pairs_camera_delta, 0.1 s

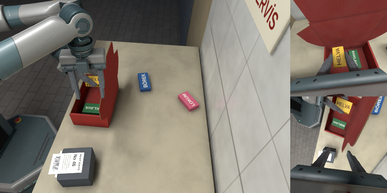R -188 -9 739, -3 73 68, 99 -6 10, 70. L -227 -78 970, 61 54 58, -7 77 -64, 49. Base. Camera 815, 1 -66 -75

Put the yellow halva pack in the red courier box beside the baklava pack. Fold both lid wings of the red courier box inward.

R: position x=+27 y=-1 z=-1 rotation rx=-1.1 ry=+7.6 rz=+7.5 | L: position x=+0 y=+0 z=+0 grip=-2
